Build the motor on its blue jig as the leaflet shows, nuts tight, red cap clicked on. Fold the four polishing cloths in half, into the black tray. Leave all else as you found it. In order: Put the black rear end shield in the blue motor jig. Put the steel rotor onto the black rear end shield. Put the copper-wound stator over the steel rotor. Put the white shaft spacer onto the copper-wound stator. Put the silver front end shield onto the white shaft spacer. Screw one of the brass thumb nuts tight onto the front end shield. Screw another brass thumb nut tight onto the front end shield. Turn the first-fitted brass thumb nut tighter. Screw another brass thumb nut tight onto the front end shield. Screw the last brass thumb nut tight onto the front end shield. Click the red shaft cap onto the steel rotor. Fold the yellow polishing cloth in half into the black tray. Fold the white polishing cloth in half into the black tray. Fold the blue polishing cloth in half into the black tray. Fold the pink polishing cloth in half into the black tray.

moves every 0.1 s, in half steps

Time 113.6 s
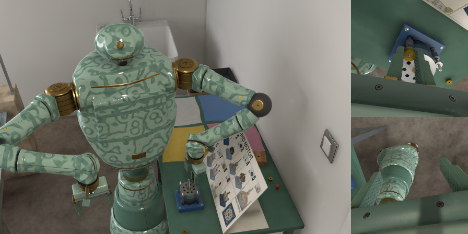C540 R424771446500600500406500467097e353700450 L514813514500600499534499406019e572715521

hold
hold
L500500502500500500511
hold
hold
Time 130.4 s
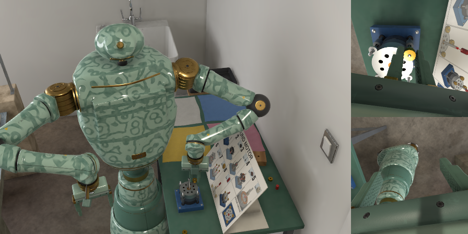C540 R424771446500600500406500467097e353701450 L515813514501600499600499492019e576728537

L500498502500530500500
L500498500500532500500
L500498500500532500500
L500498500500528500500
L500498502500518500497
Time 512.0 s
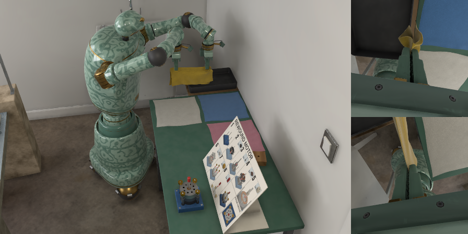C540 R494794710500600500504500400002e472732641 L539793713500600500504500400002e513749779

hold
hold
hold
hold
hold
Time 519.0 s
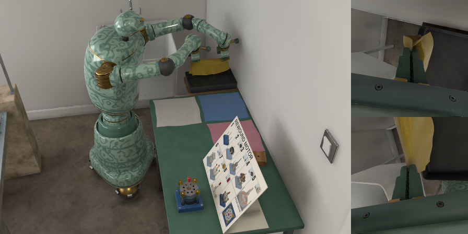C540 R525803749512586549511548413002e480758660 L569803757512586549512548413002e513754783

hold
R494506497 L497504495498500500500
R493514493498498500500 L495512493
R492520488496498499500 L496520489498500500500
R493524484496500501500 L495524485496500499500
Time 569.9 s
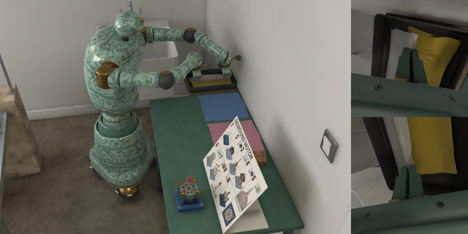C540 R527821730513585551511550414002e480767643 L571821739513586550511549413002e515768766

R500518478502502500500 L502516478502500498500
R502518478502502500500 L502518480
R502518480 L502520480502500498500
R502520480504500501500 L502520480504500499500
R501520482 L502520480
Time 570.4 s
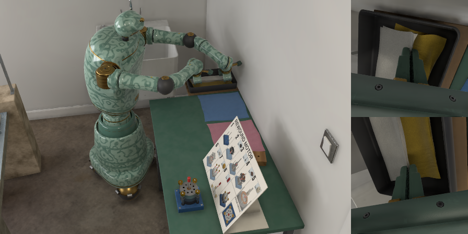C540 R527827725513584553510552415002e479771637 L571827733513584552512551415002e515772757

R501520482502500500500 L502520480502502500500
R501516486 L501514486
R500510490 L500510490
hold
R498500500502500500500
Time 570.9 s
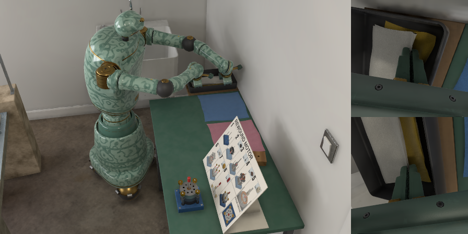C540 R528830722513584553511552415002e479774634 L572830730513584553511552415002e513774752

hold
hold
R500498500500500500513 L500498500500500500512
hold
L498500500
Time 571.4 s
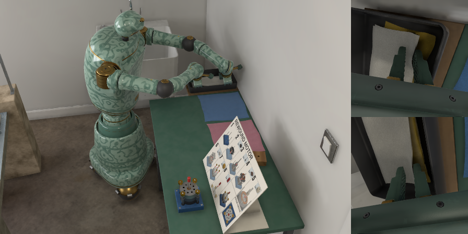C540 R528830722512583554511553416015e479774634 L572830730513584553511552415014e513774752

hold
R498498500 L498498500
R497492495 L499490496
R496482489 L496482489
R495474483 L495472485
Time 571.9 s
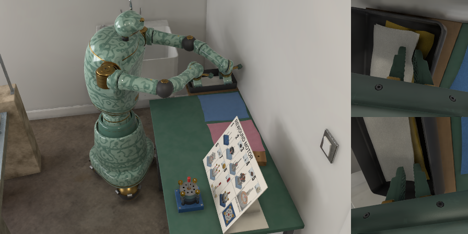C540 R527828720513583554510553416015e478773633 L571828729514584553511552415014e513773751

R493468480 L493468480
R493466482496500499500 L493464482498498500500
R492464488492498501506 L490464486494498501507
R489464496486498501500 L491464496487498502500
R487466502482498501509 L489464502484498501508
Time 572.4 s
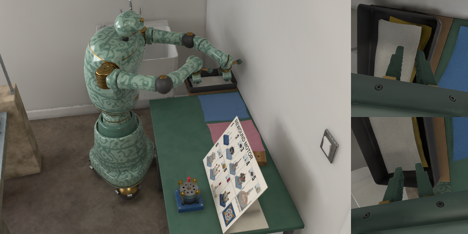C540 R525818717512587548511547412029e478765631 L570818725513587547512546412030e514768751

R487466504480498500500 L487462506479498502500
R487464504479498502508 L487462506477498502508
R487462504477498502500 L487464506477498502500
R487464504477498502508 L489466506479498502507
R489472502482498501500 L491472504483498503500
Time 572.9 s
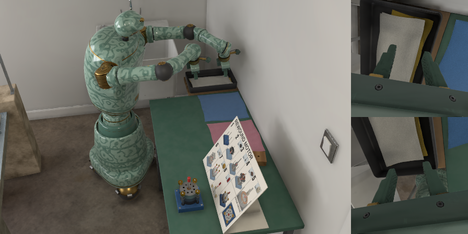C540 R522809718510595530512529405045e478752639 L567809727511595529512528405045e515762765

R493480503488498500500 L494478501487498502500
R496490501 L496488499
R498496500
hold
hold
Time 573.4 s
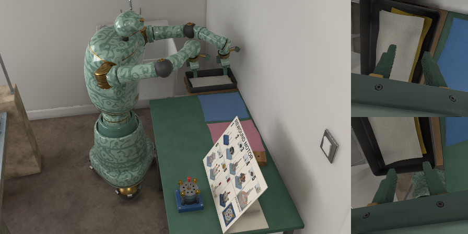C540 R522807718510596527513525404045e478749642 L566807727510596526513524404045e515761768

B500499500
B501492502
B502480506
B503465511
B504453514
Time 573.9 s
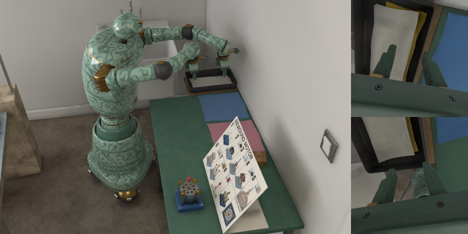C540 R520807711509596527515525404045e478749636 L564807720509596526515524404045e513761763

B506445516
B506442516
B506442517
B505446516
B505455513
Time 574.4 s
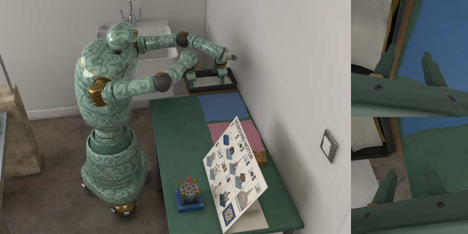C540 R515807688508596528521526406045e477749611 L558807700508596527521524405045e505761740

B503467509
B502481505
B501493503
B502497503
B504494505
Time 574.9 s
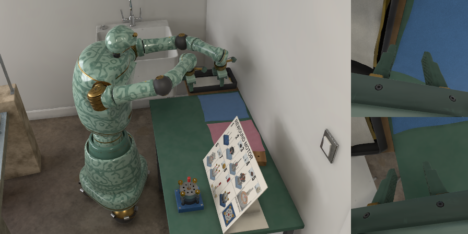C540 R514807684507596527522525406045e478749603 L557807696507596526523524406045e503761733

B507489508
B510485512
B512482515
B514479518
B516477519
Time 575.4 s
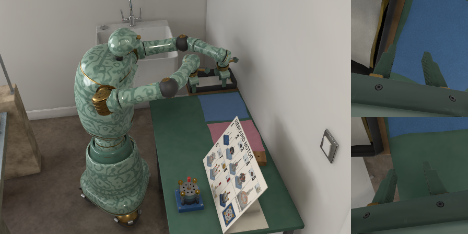C540 R518807680506596528527525407045e485749599 L560807695506596527528524407045e503761729

B518474521
B518473522
B519472523
B519471523
B519472523
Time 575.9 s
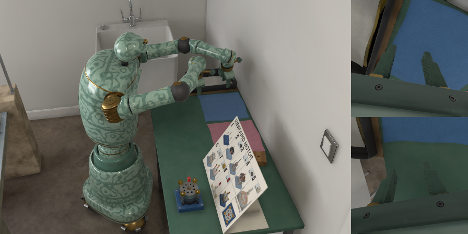C540 R524807674503596528535525410045e498749591 L565807693504596527535524410045e506761722

B519473522
B518474521
B516475520
B515477518
B513480516
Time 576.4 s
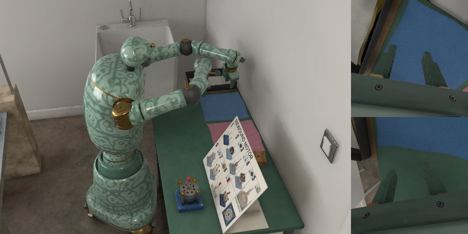C540 R530807670501596528542525413045e511749585 L570807691502596528542524413045e508761716

B510484513
B508488510
B506491507
B504495504
hold
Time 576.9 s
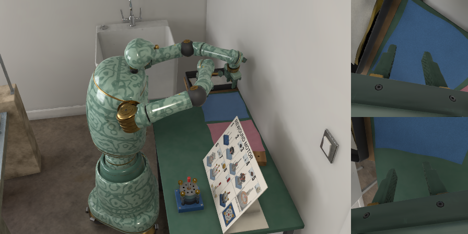C540 R533807668500596529544525414045e517749582 L572807691501596528545524414045e509761714

hold
hold
hold
hold
hold
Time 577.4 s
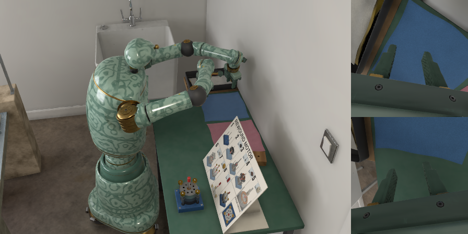C540 R533807669500596528544525414045e517749582 L571807691501596527544524414045e509761714

R502504502496504497500 L503504494498504498500
R505512505494508497500 L510510490494510497500
R507520507491514496500 L515518485491514496500
R511524508489518494500 L519524483489516494500
R510524510487518492500 L520526481487518492500
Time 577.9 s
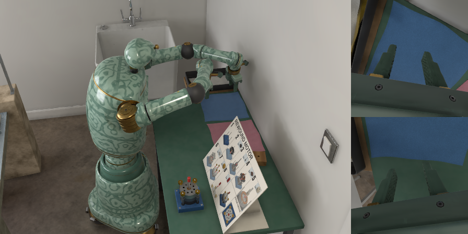C540 R535812670507598521535517408045e515749588 L575812688507598520536517408045e510765714

R510526510487518494500 L520524479487520492500
R510526510487518494500 L520524479487520494500
R511526508489518494500 L520524479489518494500
R511524508487518492500 L520524479489518492500
R509524508487518492500 L520522479489518492500
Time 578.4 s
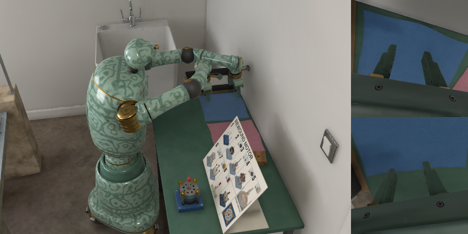C540 R538819673515599507519504402045e512750599 L581819683515599508519505402045e510772713

R507518507491514494500 L515518485491514494500
R505512505494510497500 L510512490493510497500
hold
L500500498
hold
hold
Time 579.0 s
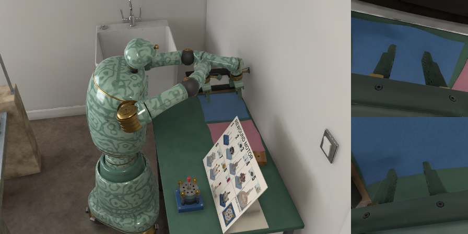C540 R539821674517598503513500401045e510752604 L583821681518598502513500401045e510775713

R500500500
L498500500
R498508500 L498506500
R498518500 L500516500
R500530500 L500528500
R502536498 L500536502
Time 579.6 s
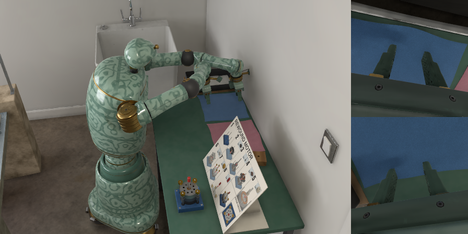C540 R539825674517598503514500401045e510754605 L583825681517598502513500401045e510777713

R500536498 L500538502
R498536500 L500536502
R500528500 L500528500
R500520500 L500518500
R500508500 L498508498
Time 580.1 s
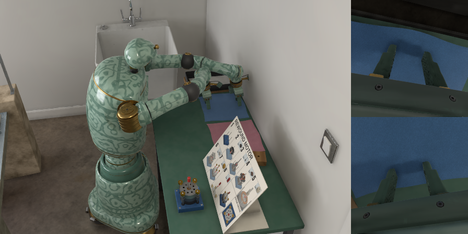C540 R539834674517598503514500401045e510760605 L584834681517598503513500401045e509781712

R498502500 L498502500
hold
L500498500
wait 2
R500500500 L498500500
R500502500 L500504500
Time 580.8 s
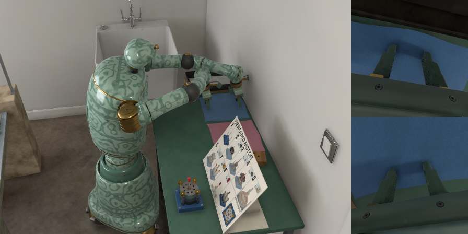C540 R539834674517598503514500401045e510760605 L583834681518598502513500401045e509781712

R500504500 L500506500
R500504500 L500504500
R500504500 L500504500
R498504500 L500506500
R500504500 L500506500
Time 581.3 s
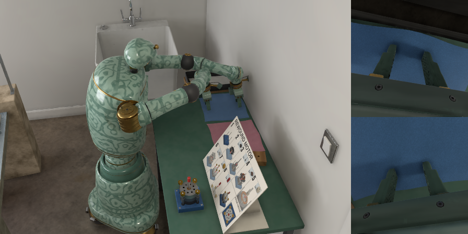C540 R540835674518598503514500401045e510761606 L584835681518598503513500401044e509782711

hold
hold
R500506500
hold
R500504500
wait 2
R500504500500500500494 L500506500498500500494
hold
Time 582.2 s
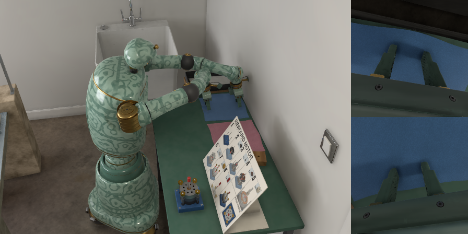C540 R540835674518598502514500401039e510761606 L584835681518598503513500401039e509782711

hold
hold
R500504500500500500494 L500506498500500500495
hold
hold
hold
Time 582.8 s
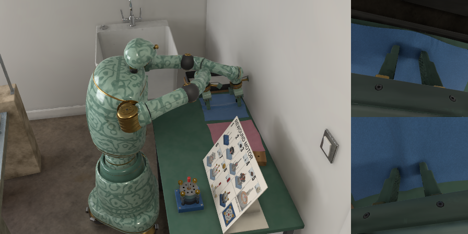C540 R540835674518598502513500401034e510761606 L584835681518598503514501401034e509782711

R500504500500500500495 L500506498498500500494
hold
hold
R498506500
R498506500500500500494 L500506498500502500495
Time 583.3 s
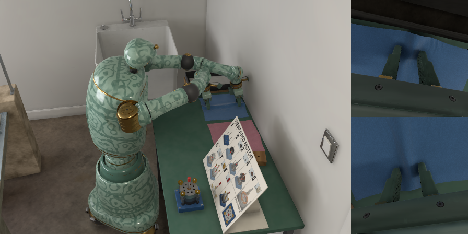C540 R540835674518598502513500401024e510761606 L584835681518598503513500401024e509782712

hold
R500504500
hold
R500504500500500500495 L498506498498500500495
hold
hold
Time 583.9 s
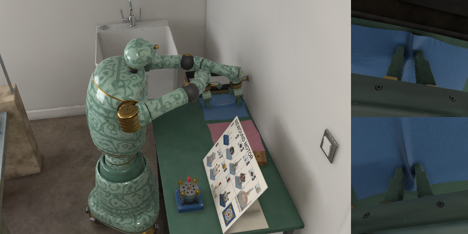C540 R540835674518598502513500401019e510761606 L584835681518598502513500401020e509782712

R498506500 L500506498
R498506500500500500494 L500506498500500500494
hold
R500504500
hold
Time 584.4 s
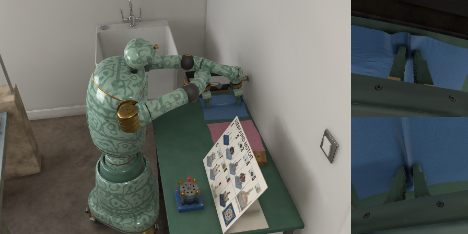C540 R540835674518598502513500401014e510761606 L584835681518598503513500401014e509782712

R498506500500500500496 L500506500500500502495
hold
hold
R498504500500500502500
R498506500500500502495 L500508502500500500495
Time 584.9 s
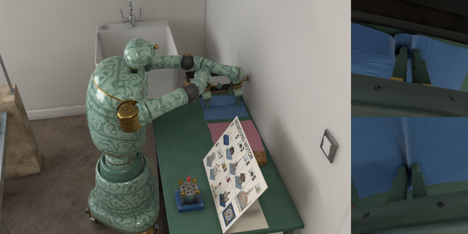C540 R540835674518598503513500401002e510761606 L584835681518598502513500401002e509782711

R498506500500500502495 L500508502500500500495
L500506502
hold
R498504500500500500500 L500508502
hold
L500506502
R498506502
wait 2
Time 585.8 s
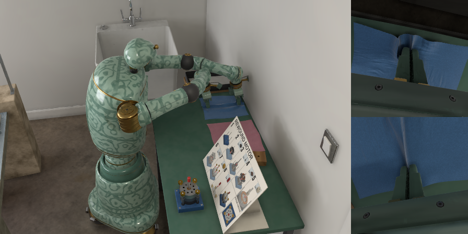C540 R540835674518598503513500401002e510761606 L584835681518598502513500401002e509782712

hold
L500508500
hold
R498504500
hold
R498506502 L500506502
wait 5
L500508502
R498504500
hold
R498506502
L500506502
hold
hold
L500508500
hold
L500506502
hold
hold
R498504500 L500508502
hold
hold
R498506502 L500506502
hold
hold
hold
L500508500
hold
hold
hold
L500506502
hold
R498504500
hold
hold
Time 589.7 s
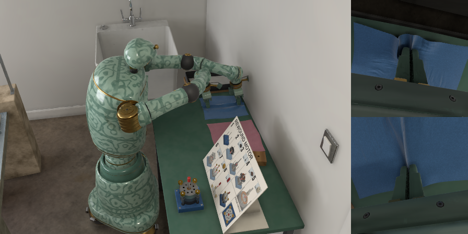C540 R540835674518598503513500401002e510761606 L584835681518598502513500401002e509782712

R498506502
L500508502
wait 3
R498494500 L500496502
R498480500 L498482502
R498464502 L498464500
R496452501 L498450500
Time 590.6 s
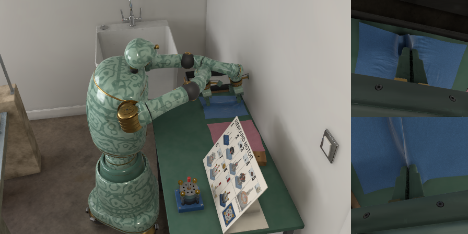C540 R540830674518598503513500401002e510758605 L584830681518598502513500401002e509780712

R496448499 L498448500
R498450498 L498450500
R498450500 L498450500
R496448499 L498448502
R496450499 L496450501
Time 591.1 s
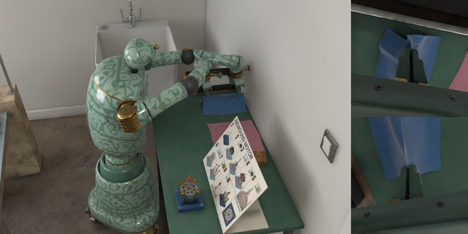C540 R539816674518598503513500401002e509750604 L583817681518598502513500401002e510773713

R496450499 L496450499500498500500
R494450501 L494450499
R492450501 L492448501
R490450500 L492448501
R492450499 L492450501
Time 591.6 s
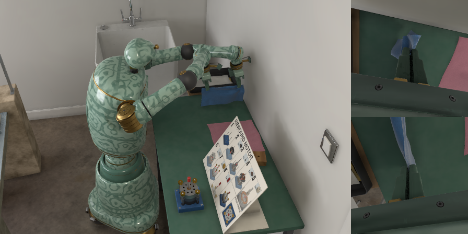C540 R538803674518598503513500401002e507742603 L582803681518598502514500401002e510766713

R492450499 L492450499
R492452499 L492452499
R492460501 L492462501
R494472499498500500500 L494474501
L498486500
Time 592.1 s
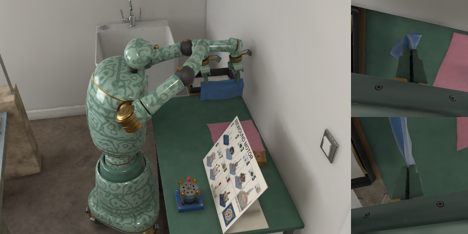C540 R536793674518598502513500401002e504736603 L580793681518598502514500401002e509760714

R498496500
hold
hold
hold
hold
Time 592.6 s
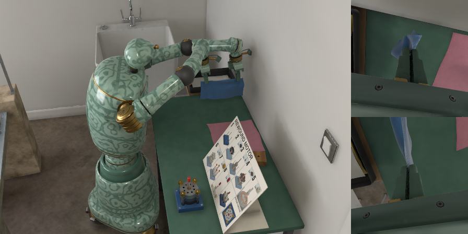C540 R536793674518598502513500401002e504736604 L580793681518598502514500401002e510760713

hold
hold
hold
hold
hold
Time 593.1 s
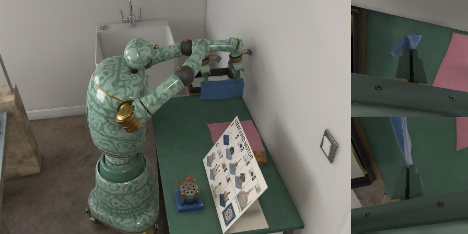C540 R536793674518598502513500401002e504736604 L580793681518598502514500401002e510760713

hold
hold
hold
hold
hold
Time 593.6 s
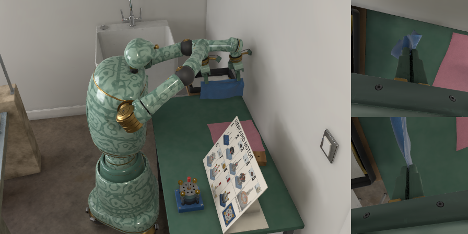C540 R536793674518598502513500401002e504736604 L580793681518598502514500401002e510760713

hold
hold
hold
hold
hold
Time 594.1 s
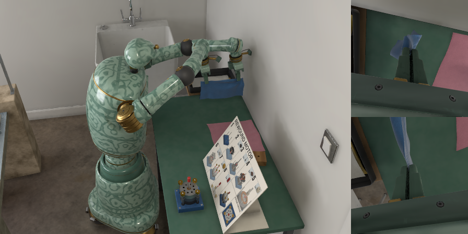C540 R536793674518598502513500401002e504736604 L580793681518598502514500401002e510760713

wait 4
B499501499
B497505495
B492513489
B487521483
L495498503500500500500 B482528477
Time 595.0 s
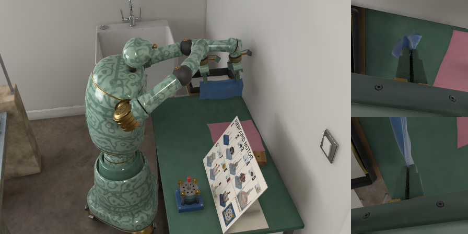C540 R534793675518598502510500401002e500736606 L578793681518598502511500401002e509760715

B479534472
B477538468
B475541466
B474542465
B475542466
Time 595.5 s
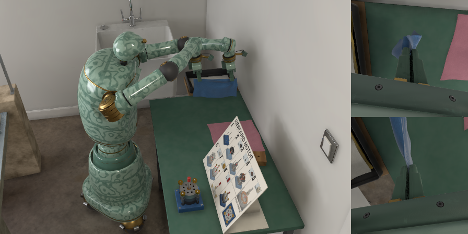C540 R526793680518598499498500400002e484736616 L570793681517598500499500400002e505760723

B477539468
B479535471
B482529476
B486522481
B491514488
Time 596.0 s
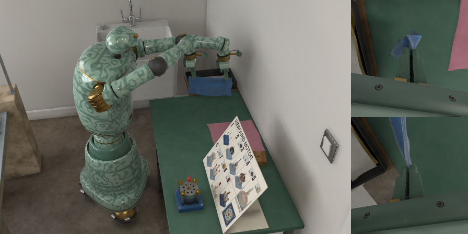C540 R520793686518598497488500401002e471736625 L564793682517598498489500401002e504760730

B496506495
B499506498
B499514496
B498527493
B497537490
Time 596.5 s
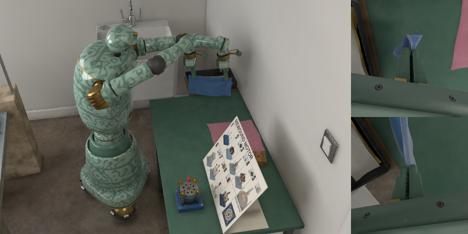C540 R520793690518598498486500401002e470736631 L564793685517598498487500401002e505760735

B496545488
B495549486
B495551485
B496551485
B496548487
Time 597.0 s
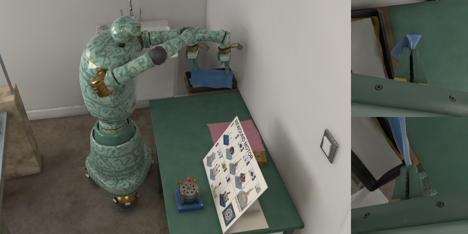C540 R524793709518598496481500402002e472736653 L568793702517598497482500402002e511760755

B496542489
B497534491
B498523493
B499511497
L499498496
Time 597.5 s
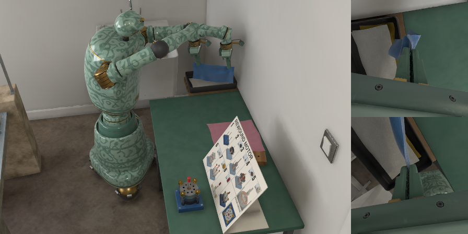C540 R527793721517598496478499402002e473736666 L571793713517598496479500402002e516760767

hold
hold
hold
hold
hold
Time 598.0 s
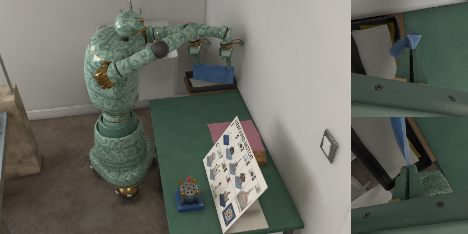C540 R527793721517598496479500402002e473736666 L571793713517598496479500402002e516760767

hold
hold
hold
hold
hold
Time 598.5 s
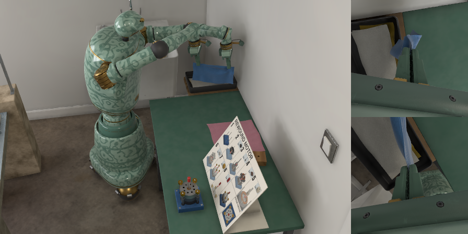C540 R527793721517598496479500402002e473736666 L571793713517598496479500402002e516760767

hold
hold
hold
hold
hold
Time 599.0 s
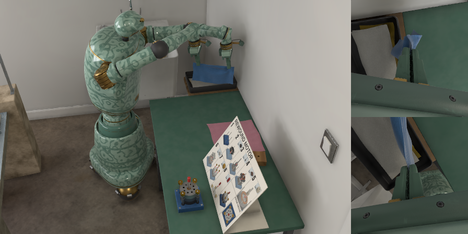C540 R527793721517598496479500402002e473736666 L571793713517598496479500402002e516760767

hold
hold
hold
hold
hold
